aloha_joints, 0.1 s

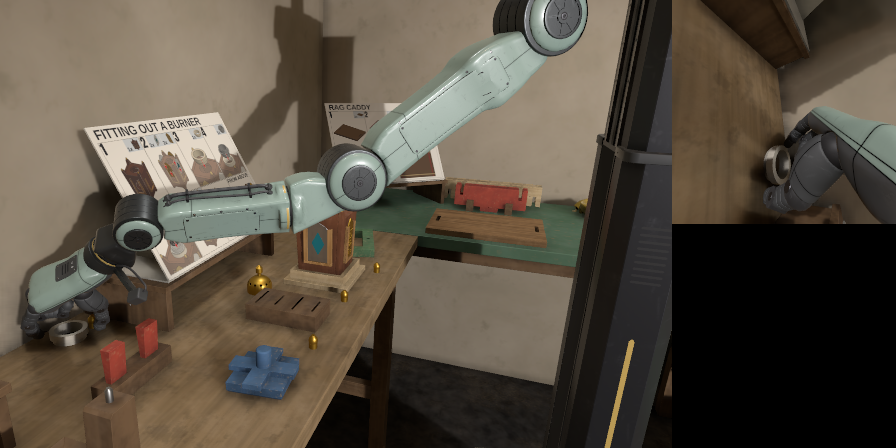R joints -33 46 40 -25 -44 -8, 791 365 23, 35 -36 -86, 74 67 2, 49, tips 19 9 148, 19 103 150, 8 52 90, -13 48 80. Torso joints 613. Base. Camera 126 938 455, 29 -91 -30, -95 -31 2
[-0.570, 0.795, 0.706, -0.439, -0.767, -0.138, 0.43, 0.019, 0.009, 0.148, 0.019, 0.103, 0.150, 0.008, 0.052, 0.090, -0.013, 0.048, 0.080, 0.613, 0.000, 0.000, 0.000]

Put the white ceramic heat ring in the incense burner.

[-0.569, 0.794, 0.700, -0.441, -0.759, -0.135, 0.43, 0.019, 0.009, 0.148, 0.019, 0.103, 0.150, 0.008, 0.052, 0.090, -0.013, 0.048, 0.079, 0.613, 0.000, 0.000, 0.000]
